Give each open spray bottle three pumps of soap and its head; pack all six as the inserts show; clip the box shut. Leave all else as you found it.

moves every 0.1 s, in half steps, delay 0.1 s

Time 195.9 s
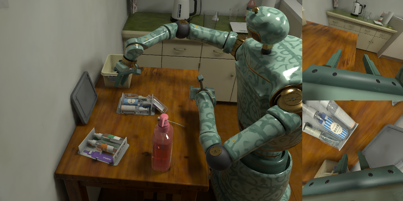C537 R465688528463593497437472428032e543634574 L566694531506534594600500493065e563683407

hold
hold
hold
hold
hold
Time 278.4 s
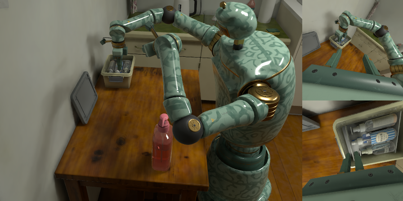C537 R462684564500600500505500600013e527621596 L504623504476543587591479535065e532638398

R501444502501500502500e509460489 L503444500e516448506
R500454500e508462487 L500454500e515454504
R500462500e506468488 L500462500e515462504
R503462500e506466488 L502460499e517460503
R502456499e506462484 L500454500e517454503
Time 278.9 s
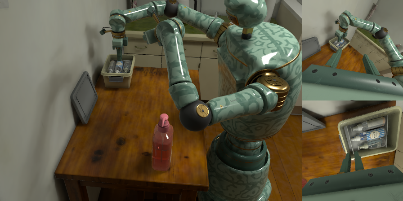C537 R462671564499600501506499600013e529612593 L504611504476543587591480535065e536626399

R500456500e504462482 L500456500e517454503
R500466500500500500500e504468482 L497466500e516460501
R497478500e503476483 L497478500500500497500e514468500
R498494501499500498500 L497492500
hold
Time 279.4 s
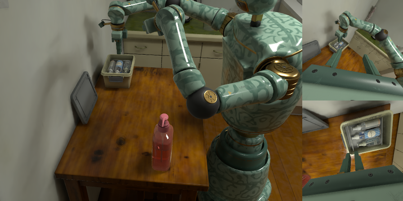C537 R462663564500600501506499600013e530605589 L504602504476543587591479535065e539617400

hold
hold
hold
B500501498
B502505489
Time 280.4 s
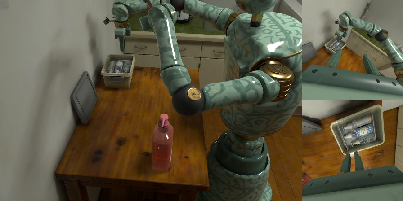C537 R467663574500600500517500599013e537605590 L502602509486543589594479525065e526617402

B516533434
B515529441
B511523454
B507515470
hold
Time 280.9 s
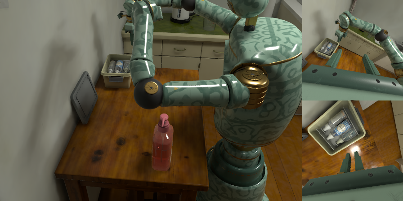C537 R480663590500600500538500593013e553605591 L499602520506543590598479504065e500617409

hold
hold
hold
hold
R495500493500506503487 L490512493496488491460
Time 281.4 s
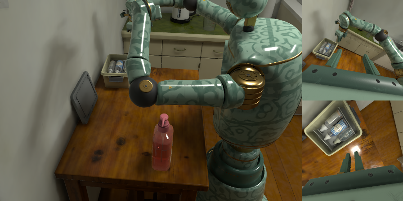C537 R482663592500600500540500592013e554605591 L500602521508543590598479502065e497617411

R490500485500512507500 L474530484489474478460
R479502474499522513500 L450556472480454462460
R468506462500530520500 L432578460476436449468
R456512448497540524500 L421590451478426445500
R449514438495544528500 L417594446483422448500
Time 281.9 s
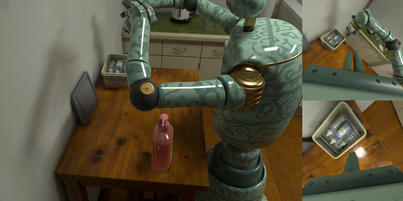C537 R476664586489599501556505583000e554607592 L488616515490556582579454540000e499617404

R445520434494546529500 L416596445488420452500
R445522434493544527500 L418596443491420457500
R448528434490542527500 L419596445496420464500
R448530434488542528500 L420596444499420468500
R449534436488540528500 L423596444503422470500
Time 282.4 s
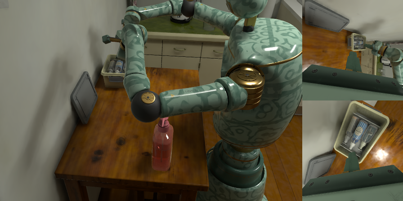C537 R463670570469595502578524558000e550612589 L468638502466570563519439577000e500622399

R450538437485538528500 L426598445507422475500
R451542439483536527500 L429602445509422481500
R454546442483534527500 L432602446511422485500
R458550444481534526500 L436604448513422488500e504540512
R460552448481532526500 L439604450517422493500e499520516
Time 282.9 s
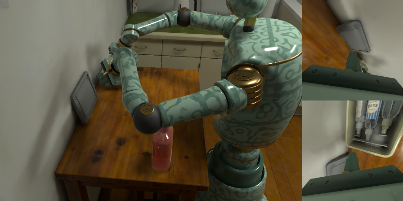C537 R450680554448585504583550524000e544623582 L449665487446576537454437563000e501634399

R466550456483530524500 L445604454518424497500e496508522
R470544465484524522500 L450598457517430500500e492494530
R481532477487518517500 L465574468514448502500e491484531
R491522487493512510500 L478548479511464505500e491484526
R495508493 L491522491505482504500e494490516
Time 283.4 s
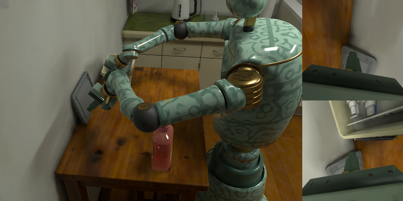C537 R441692543434575506575566496000e541636573 L435690476434574510427433514000e500635405

L498508497
hold
hold
hold
hold
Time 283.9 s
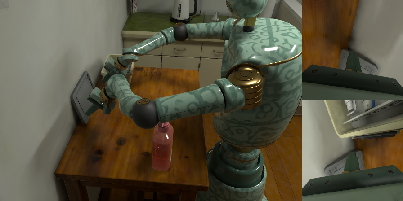C537 R440693542433574507573568494000e540637572 L434693474432573506427432507000e499634407

hold
hold
hold
hold
hold
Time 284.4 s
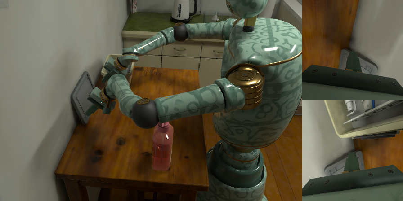C537 R440693542433574507573568494000e540637572 L434693474432573506427432507000e499634407

R487500502 L490502503
R471500504 L475508503
R457504501497500500500 L462516505500500497500
R448504500 L453516507
R450506496 L457514511
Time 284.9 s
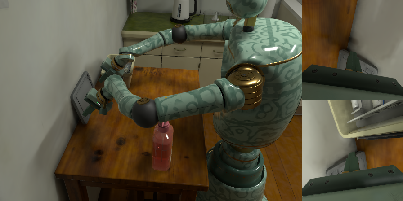C537 R435694543433574506574567493000e538638566 L429695475433574506427432507000e499636410

R461506491 L466510514
R478504486 L483502517
R491500484 L496500518
R500498486 L502498516
R502498489 L503498510
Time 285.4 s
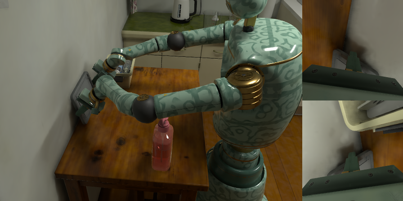C537 R426695540433574505574567493000e533640550 L422697479433574506426433507000e499638418

R499498488500500500500
L504498509
R501498487
hold
hold
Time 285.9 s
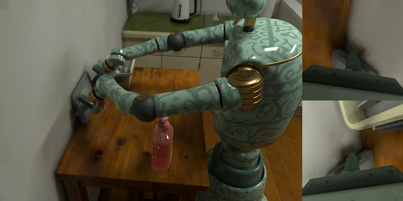C537 R426695540433574507574567492000e533640549 L421698479433574505426433507000e499638419

R504494485 L507494513
R506488481 L512488516
R513480481 L519478516
R519474479496498498500 L525470514500504497500
R529470479496496491500 L535464514500504490500
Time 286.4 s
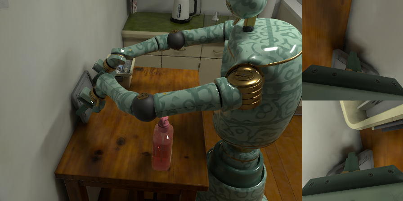C537 R428694540433574508574567492000e534638553 L423696479433574504426433507000e499637418

R539468479493496483500 L545462515499504481500
R551468478490498473500 L555460515497506472500
R559470480488498467500 L560460516496506466500e496452501
R565472478489498464500 L565460515496506464500
R569476480488498462500 L569464514495508462500
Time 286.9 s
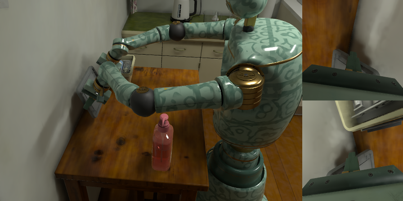C537 R438686540447585506584553489000e535631562 L433687479447585501415447510000e497628416

R574478479488500462500 L574468514496508461500
R574480479488500462500 L575472515496506461500
R574482479489500464500 L572476515496506464500
R571486479488500467500 L568480515497508465500
R556488479490500473500 L555486515500506473500
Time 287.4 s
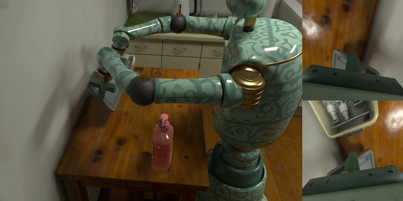C537 R456682540477597501596523484000e536623567 L449680479477597496404478514000e497620418

R539492479492498481500 L539488514502504482500
R521494478493498490500 L523494515503504490500
L513496515
hold
hold
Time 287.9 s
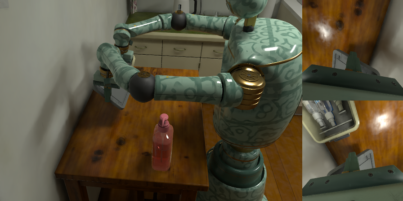C537 R464681540491600498598508482000e536621568 L457679478491599494402492517000e497618419

R515494480494498495500 L518496514503504493500
R530494481493498487500 L530494515502504486500
R553494482491500477500 L550492516501504474500
R571496479489502468500 L565494515498506467500
R581496479488504462500 L572496515498508462500
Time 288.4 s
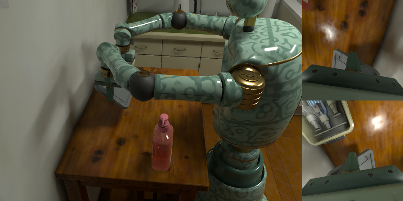C537 R470681540500600497598500481000e537620570 L461678478500600492402501517000e497617420

R583498478489504461500 L574500514499508461500
R581500479489504461500 L574504514500506458500
R578502479488502459500 L572508515500506458500
R572504480488504459500 L566512517501506460500
R564504479490504463500 L560514516500506463500
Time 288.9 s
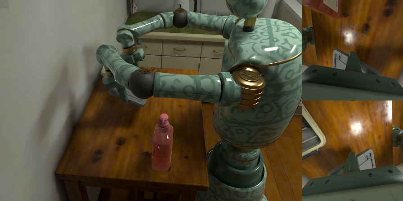C537 R492682539536593490590463478000e538620573 L479680478535593486410538521000e497619425

R549504479492504471500 L547512513502504469500
R534502478493502480500 L535508514504504478500
R518498480493502487500 L522502516503502488500
hold
hold
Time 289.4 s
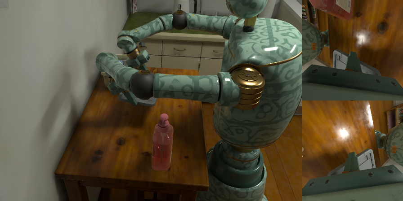C537 R501684539552584488581446476000e538622572 L486683478551584483419554523000e497622428

hold
B500498501
B499492502
L509496516 B498484505
B497475508
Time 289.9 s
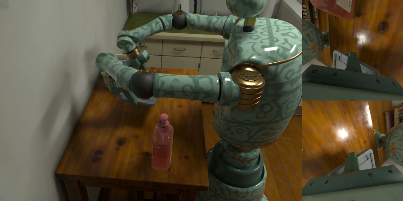C537 R501684539553584488581446476000e538622573 L487683479551584483419554523000e498622430

B496467511
B495460514
B495453516
B494448517
B494443518
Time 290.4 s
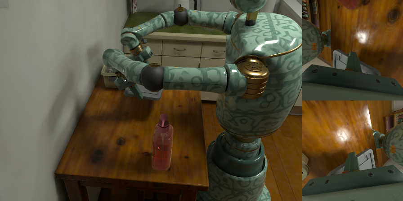C537 R505683552553584490582446480000e541622586 L494683491552584485418554519000e507622442

B493440519
B493439520
B493439521
B494440521
B494441519
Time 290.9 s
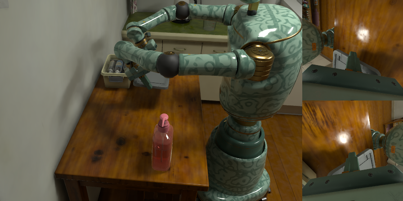C537 R511683573554584494583446486000e544622610 L504683512553584489417554513000e520622463

B494445517
B494450516
B495456515
B496462513
B496470510
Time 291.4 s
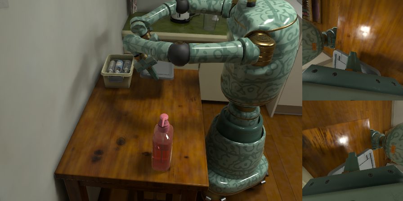C537 R515683594554584497584446491000e546622634 L512683532554584492416554508000e532622486

B497478507
B498487504
hold
hold
hold
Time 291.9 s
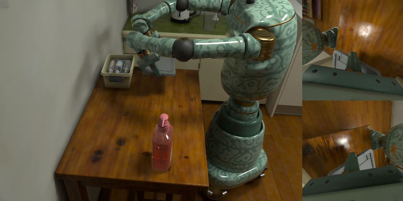C537 R516684600554584498584446493000e546622639 L514683538554584493416554506000e535622491

hold
hold
hold
R506508484 L507508517
R508526487 L507526520
